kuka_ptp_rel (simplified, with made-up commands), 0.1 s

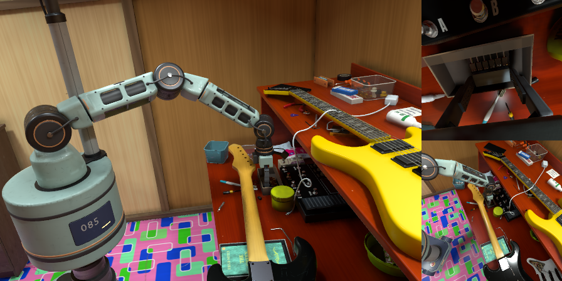R joints -71 76 -35 60 43 55 173, 436 573 24, 0 0 -100, 65 -76 0, 64. Torso joints 178. Camera 1031 -351 704, -62 67 -41, 76 65 -10

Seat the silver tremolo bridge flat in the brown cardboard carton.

PTP_REL {A1 -0.16, A2 -0.33, A3 0.11, A4 0.81, A5 0.20, A6 -0.76, A7 -0.37}
GRIP(73.6)
